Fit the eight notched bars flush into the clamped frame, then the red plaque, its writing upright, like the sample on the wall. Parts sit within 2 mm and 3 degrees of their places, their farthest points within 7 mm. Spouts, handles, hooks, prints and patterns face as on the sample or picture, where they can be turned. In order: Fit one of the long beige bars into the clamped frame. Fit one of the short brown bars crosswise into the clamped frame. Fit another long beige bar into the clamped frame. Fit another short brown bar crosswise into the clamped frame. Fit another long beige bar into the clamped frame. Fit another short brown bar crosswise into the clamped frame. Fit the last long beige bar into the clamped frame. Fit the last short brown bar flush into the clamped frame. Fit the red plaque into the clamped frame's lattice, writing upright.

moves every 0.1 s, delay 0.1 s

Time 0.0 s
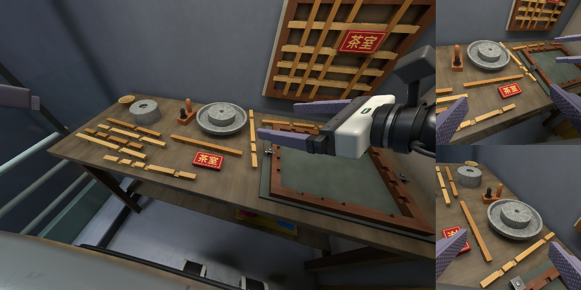C547 R538557325451548572579489561128e616577246 L432530299567555551574463444128e368563246 E513547

hold
B498500504
B492500515
B484500529
R499499499 B476499543
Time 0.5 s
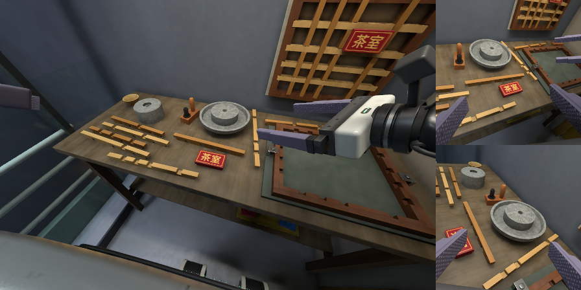C547 R538557325451548572579489561128e616577245 L432530299566555551574463444128e368563248 E513547

L499500498 B470498555
R499499500 L499500498 B466498563
B463498569
B462498571
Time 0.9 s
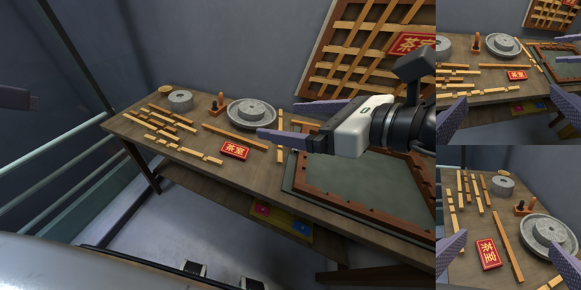C547 R537557325451548572579489561128e617577245 L431530298567555551574463444128e369563252 E513547

R500500499 B462497570
B464497566
B468498560
B474499550
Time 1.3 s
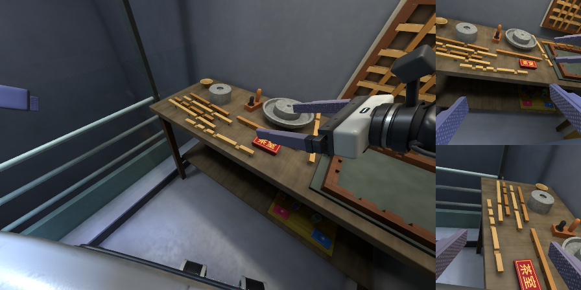C547 R537557325451548572579489561128e617577246 L431530298567555551574463444128e369564251 E513547

B481499537
L501500502 B488500523
R502501500 B495500510
L501500502 B499500506
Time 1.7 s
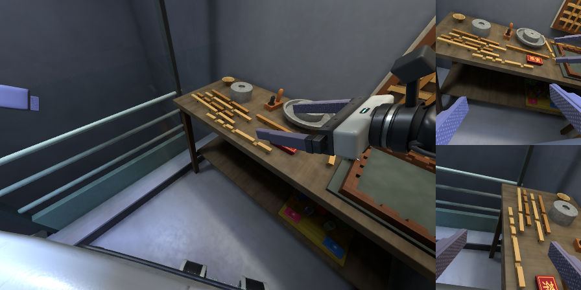C547 R537557325451548572579489561128e616577247 L431530299567555551574463444128e368564247 E513547

B501500511
B500500521
L499501499 B500500530
B500500538
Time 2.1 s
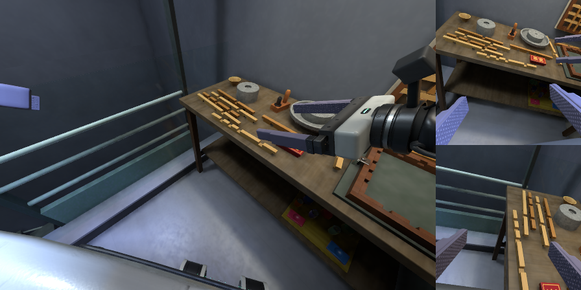C547 R538557325451548572579489561128e616577245 L432530299566555551574463444128e368563248 E513547

B500500546
R499500501 B499500553
B500500559
L499500500 B500500564
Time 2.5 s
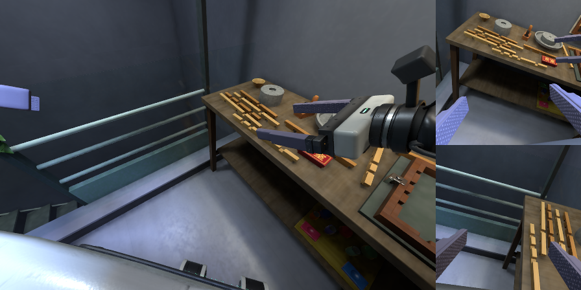C547 R537557325451548572579489561128e616577244 L431530299567555551574463444128e368563249 E513547

L499500500 B500500569
B500500574
B500500577
B500500579
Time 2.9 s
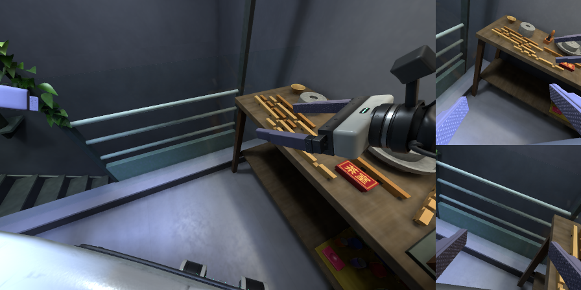C547 R537557325451548572579489561128e616577243 L431530298567555551574463444128e369564250 E513547

B500500580
B500500580
B500500579
B500500578
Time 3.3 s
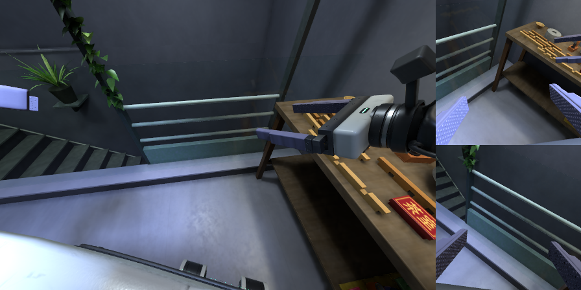C547 R537557325451548572579489561128e616577243 L431530298567555551574463444128e369564250 E513547

B500500575
B500500572
B500500567
B500500562
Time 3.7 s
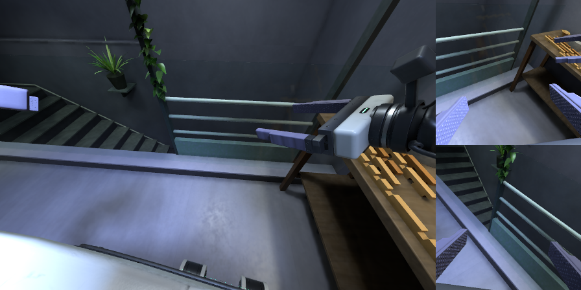C547 R537557325451548572579489561128e616577243 L431530298567555551574463444128e369564250 E513547

B500500555
B500500548
L501500500 B500500541
B500500534
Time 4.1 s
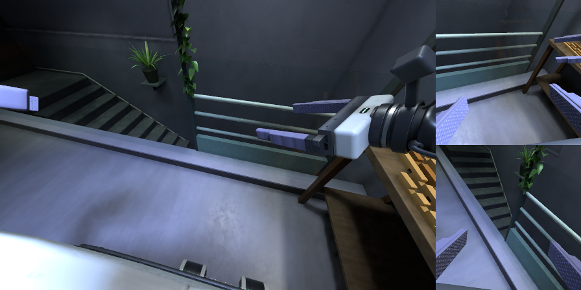C547 R537557325451548572579489561128e616577245 L431530298567555551574463444128e368564248 E513547

L501500501 B500500526
R501500499 B500500517
B500500507
R501500500 B501500499
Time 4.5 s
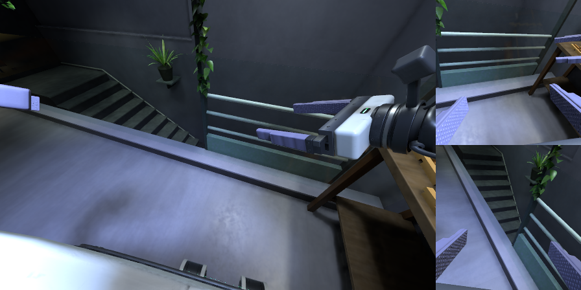C547 R538557325451548572579489561128e616577246 L432530299567555551574463444128e368563247 E513547

B504500491
B508500484
B512500477
R501500500 L501500501 B515500470
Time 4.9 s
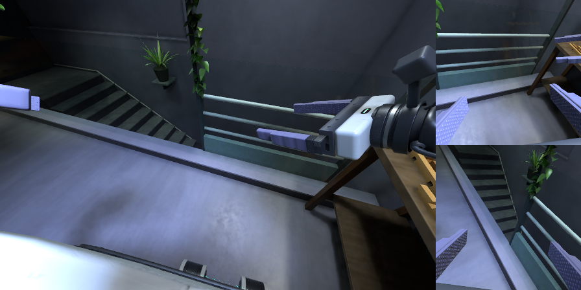C547 R538557325451548572579489561128e615577247 L431530299567555551574463444128e367563245 E513547

B518499463
B521499456
B525499450
B528499444
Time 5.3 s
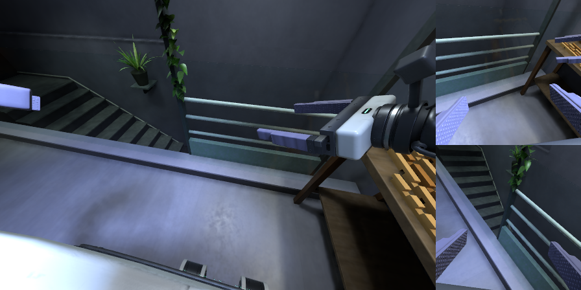C547 R538557324451548572579489561128e615577247 L432530299567555551574463444128e367563243 E513547

L501500501 B530498439
R501500500 B532498434
B534498430
B536498427
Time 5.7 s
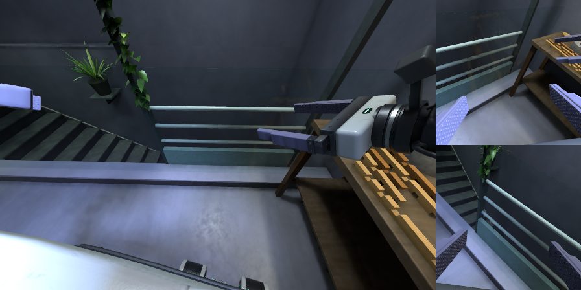C547 R538557324451548572579489561128e615577247 L432530299567555551574463444128e366563241 E513547

B538497424
B539497421
B539497419
B540497418
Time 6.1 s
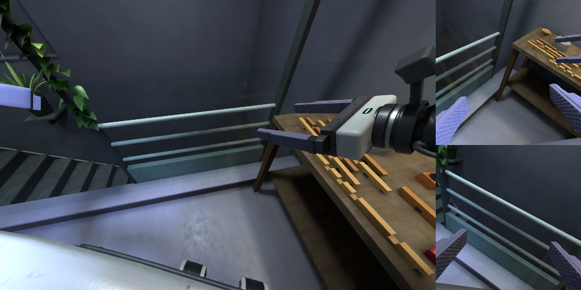C547 R538557324451548572579489561128e614577247 L432530299567555550574462444128e366563240 E513547

B540497418
R501501500 B540497418
B539497419
B539497421
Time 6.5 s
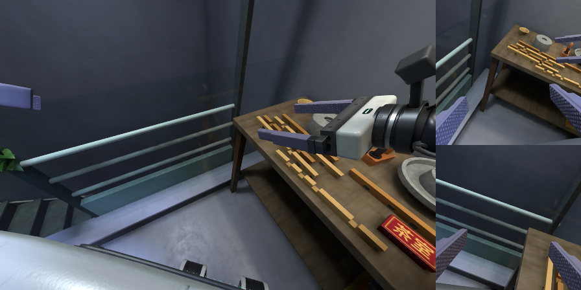C547 R538557324451548572579489561128e615577247 L432530299567555550574462444128e366563240 E513547

B538497423
B536497426
B534498430
B532498434
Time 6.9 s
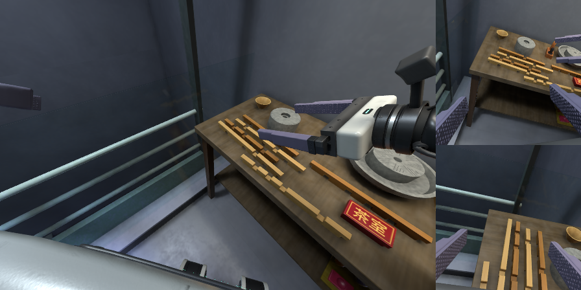C547 R538557324451548572579489561128e615577247 L432530299567555550574462444128e366563241 E513547

B530498439
R500500500 B527499444
B525499450
R499499500 B522499456
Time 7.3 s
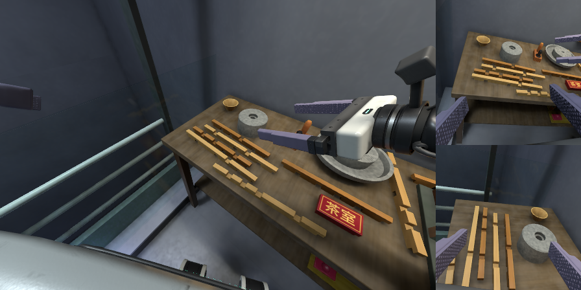C547 R538557324451548572579489561128e615577246 L432530299567555550574463444128e367563242 E513547

B518499462
B515500469
L499500499 B511500477
R499500500 B508500484
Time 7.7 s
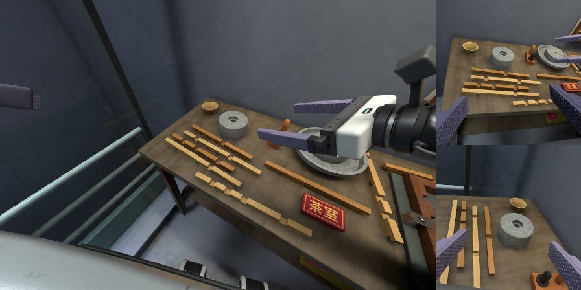C547 R538557324451548572579489561128e615577246 L432530299567555550574463444128e367563245 E513547

R499500500 L499500498 B504500491
hold
hold
hold
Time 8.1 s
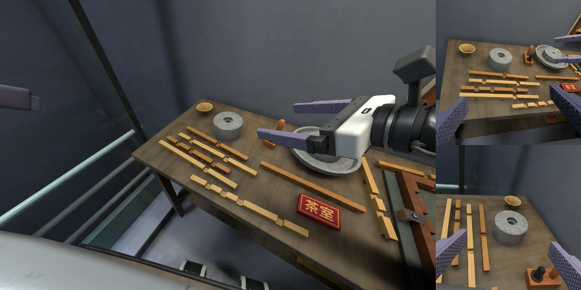C547 R538557325451548572579489561128e616577246 L432530299567555551574463444128e368563246 E513547

L500500501
hold
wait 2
E493499
E471497
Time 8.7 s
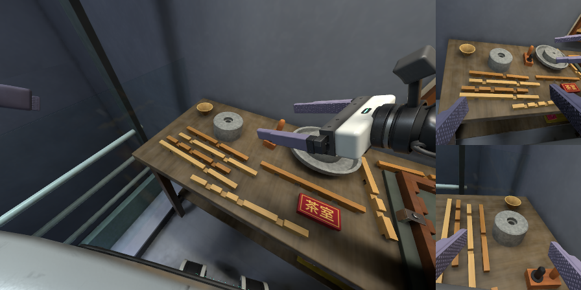C547 R538557325451548572579489561128e616577246 L432530299567555551574463444128e368563246 E513547

E439493
E409490
E391487
E390487
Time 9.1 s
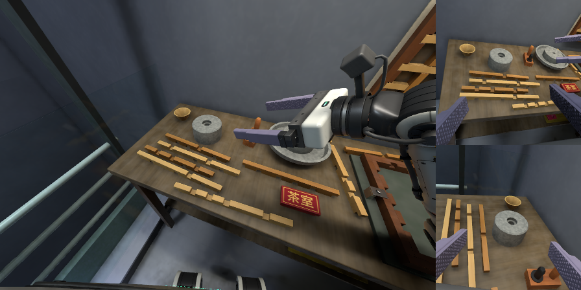C546 R517558330437548560564489576128e610578270 L419531283554555563584463461128e367564218 E500545

E408489
E441493
hold
hold
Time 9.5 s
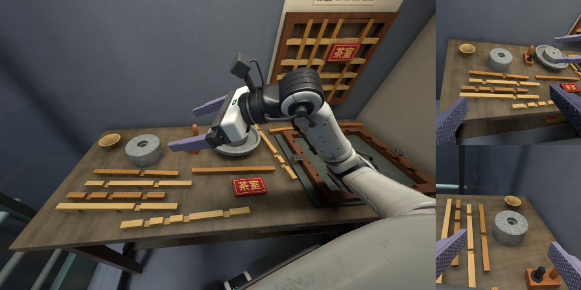C543 R475559328418548530528489595128e584579310 L404532244524555580593463498128e383565164 E476542

hold
hold
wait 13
R499500499
R497500496499498499500
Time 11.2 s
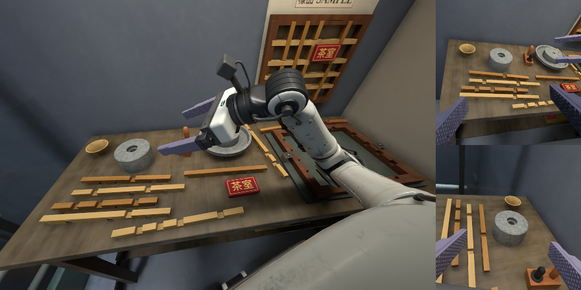C543 R471559327417548526524489596128e581579313 L404532241521555581593463501128e386565160 E474542

R494500492498496498500
R491501488497495497500e491492508
R489501483497493495500e489487512
R487501478496491494500e485484513
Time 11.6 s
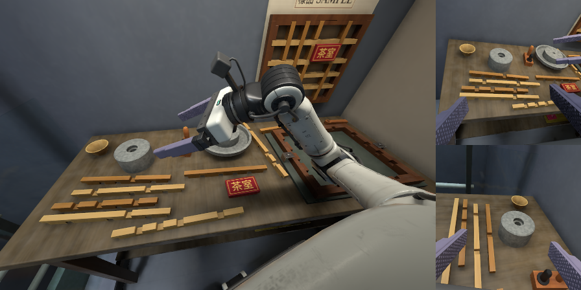C543 R469559323417551521519491598128e578577315 L404532241521555581593463501128e386565160 E474542

R487501475496490492500e482480515
R488502472496490490500e480475516
R490503470496489488500e479472516
R494503470497488486500e479468515
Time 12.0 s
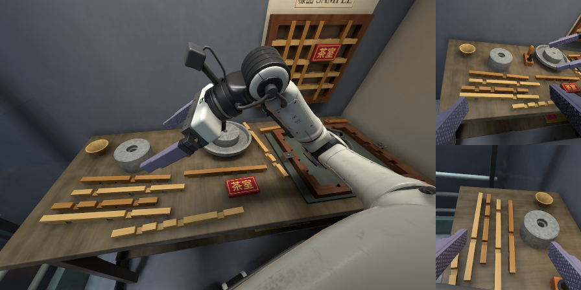C543 R463559313422562506504495600128e570568322 L404532241521555581593463501128e386565160 E474542

R498503470498489485500e478464513
R501503471499490483500e478460511
R506504475500491482500e477457507
R510503479501492481500e481456505
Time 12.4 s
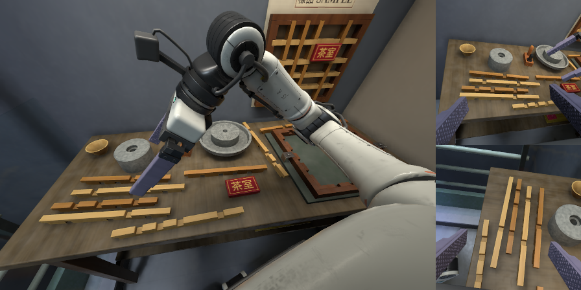C543 R462561299438578492487500599128e560552327 L404531241521555581593463501128e386565160 E474542

R514502483502494481500e482455501
R516499487503496481500e483456498
R517497490504497482500e486455495
R517496493504499483500e488457492
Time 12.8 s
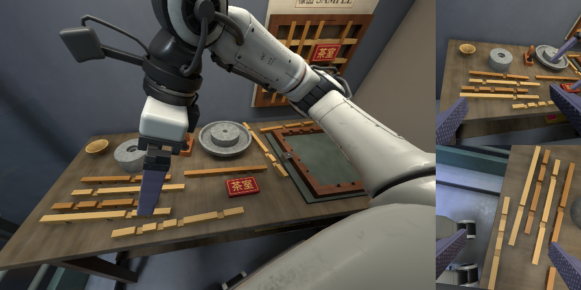C543 R468562292465593490478502598128e552532328 L404532241521555581593463501128e386565160 E474542

R517495496504501484500e490462491
R516494498503501486500e492468490
R514493499503502489500e494472490
R511494500503502491500e495477491
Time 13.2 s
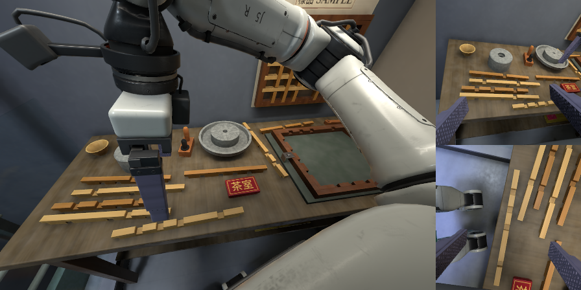C543 R475560290488599496478502598128e547515324 L404532241521555581593463501128e386565160 E474542

R509495500502502493500e496482492
R506496500502501495500e498488494
R503497500
R501499500
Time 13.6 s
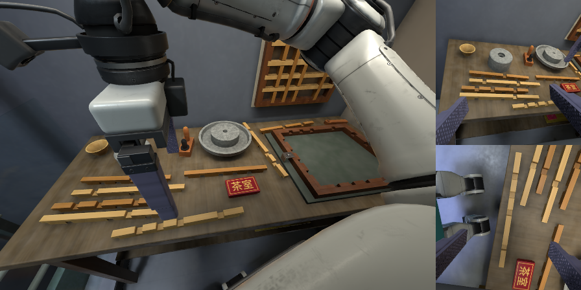C543 R479557290499600499481500598128e546507321 L404532241521555581593463501128e386565160 E474542

R500500500500501500500
hold
hold
R503511501499500504460
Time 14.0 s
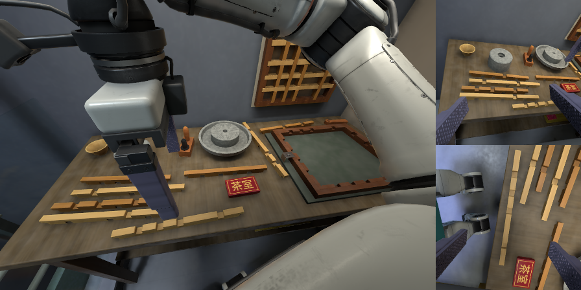C543 R479557290500600500482500598128e546506320 L404531241521555581593463501128e386565160 E474542

R507524502498499508460
R509534502498500511460
R509541502498500513500
R509546502497500514460
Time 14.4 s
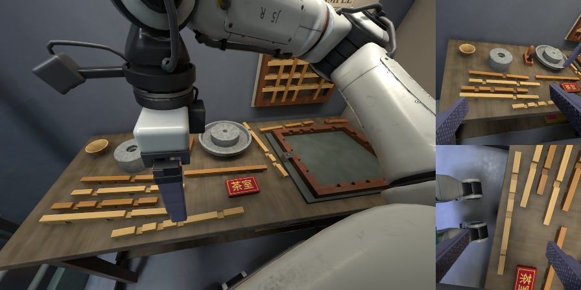C543 R482566290489599498482500598109e555514324 L404531241521555581593463501128e386565160 E474542

R507548501497500513460
R504547500498500511470e534533500
R501544500498500510500
R498537499499500507500
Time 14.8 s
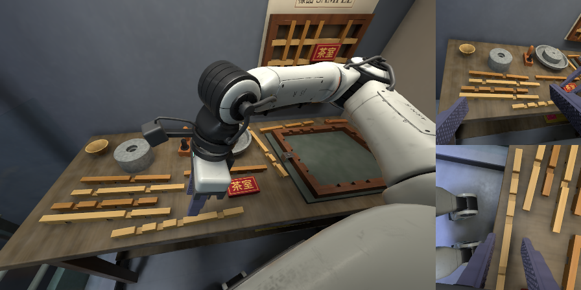C543 R485587291470595495482500598040e572530326 L404531241521555581593463501128e386565160 E474542

R496529499
R496515500500500501500
R498505500
R500500500
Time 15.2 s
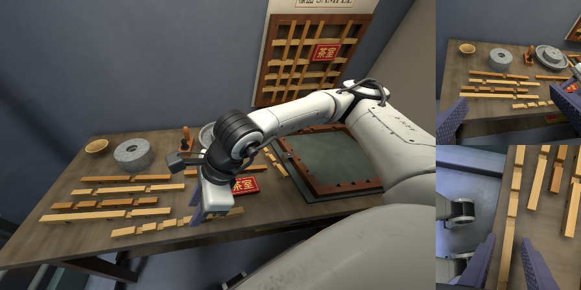C543 R483599290464593493481500598040e576539326 L404531241521555581593462501128e386565160 E474542

hold
R499501500
R495512500
R492522499
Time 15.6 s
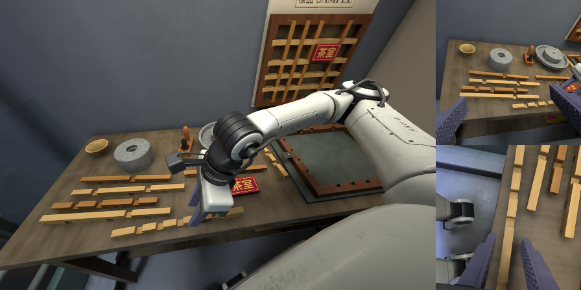C543 R483600290464593494482500598040e576539326 L404531241521555581593463501128e386565160 E474542

R491524498
R492521498
R495512499
hold
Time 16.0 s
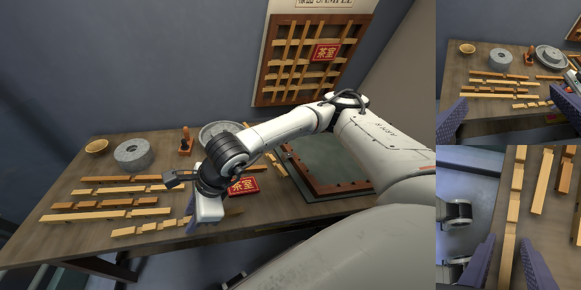C543 R479610289464593493482500598040e571544327 L404531241521555581593463501128e386565160 E474542

hold
R500500499500500500460
R500500500
hold
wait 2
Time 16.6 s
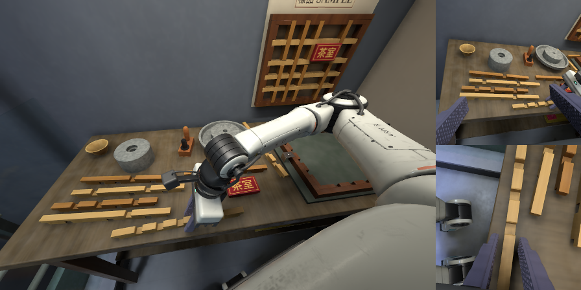C543 R479610290464593493482500598021e571545327 L404531241521555581593463501128e386565160 E474542

hold
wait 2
R501487500
R503475501
R514469506e519480497
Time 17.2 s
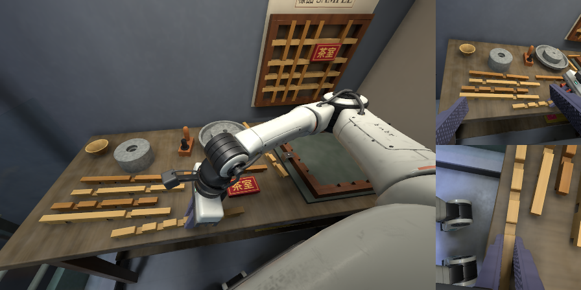C543 R479608289464593493482500598016e571544327 L404531241521555581593463501128e386565160 E474542

R527468511e536480491 Le501500499
R537473514e549487484
R543481517e554495477
R546486519e556496470
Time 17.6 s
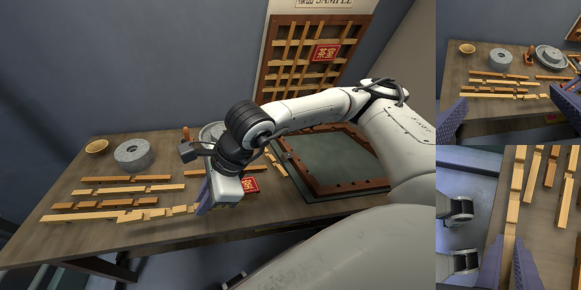C543 R490595294464593493482500598016e585537323 L404532241521555581593463501128e386565160 E474542

R547489519500501499500
R547491519
R548493519
R548494519
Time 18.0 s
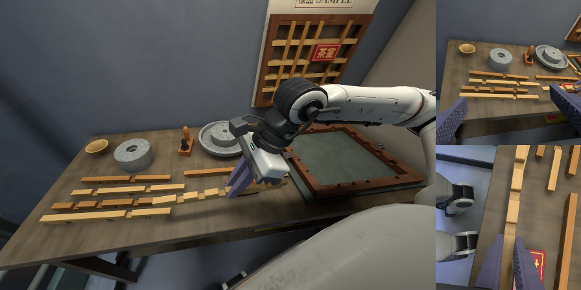C543 R510590302464593494483500598016e609536308 L404532241521555581593462501128e386565160 E474542

R548495519
R548496520500501500500
R548498519
R548498519
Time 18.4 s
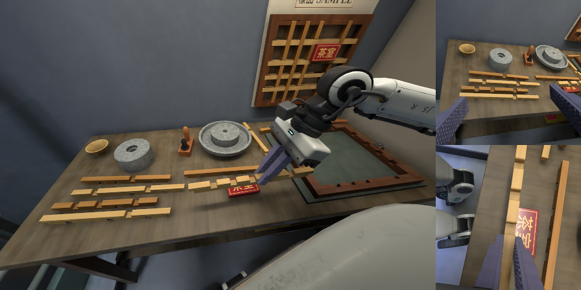C543 R531587311463593494483500599016e625538288 L404531241521555581593462501128e386565160 E474542

R548498520
R548499520
R548500519500501499500e507504480
R548501519e505504483
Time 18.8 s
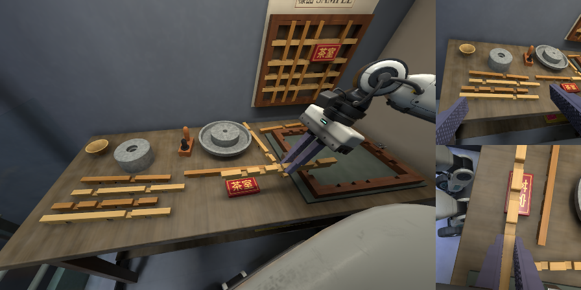C543 R553586319463593494483500599016e631538273 L404531241521555581593463501128e386565160 E474542

R548501520e503502488
R548502520e502500492
R548503519e501500495
R548504519e500500499
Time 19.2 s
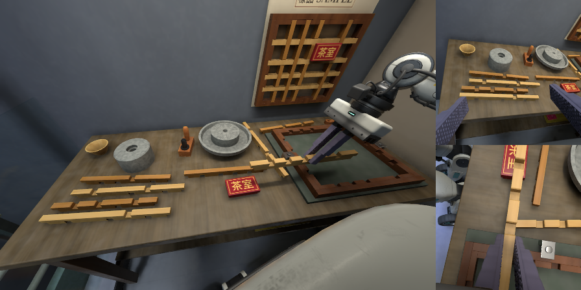C543 R574586328463593494484500599016e633539267 L404531241521555581593463501128e386564160 E474542

R548505520e500499503
R547506520500501499500e500499507
R547507520e499499510
R547509520e498499513
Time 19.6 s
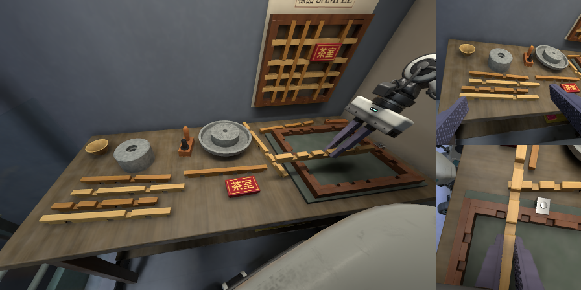C543 R595589336463593494484500599016e633539267 L404531241521555581593463501128e386565160 E474542

R546511519e497499516
R543514518e495500518
R539516517
R528517513500501498500
